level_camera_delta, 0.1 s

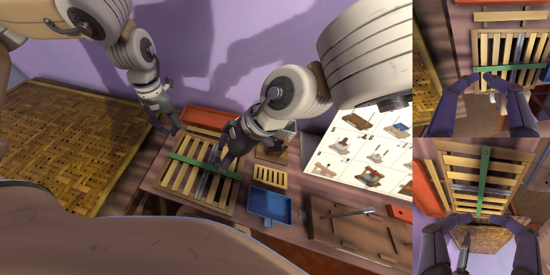R 32 339 184, -36 92 13, -27 3 -96, 28, tips 0 -23 130, 0 22 131. L -116 361 271, 10 99 -7, 95 -12 -30, 5, tips 0 11 146, 0 -10 146. Base. Head 16 55. Camera 496, 0 82 57, 100 0 0

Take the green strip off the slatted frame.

R502549505506506502501t500500500i500501500 L514522497507503510501t500500500i500500500
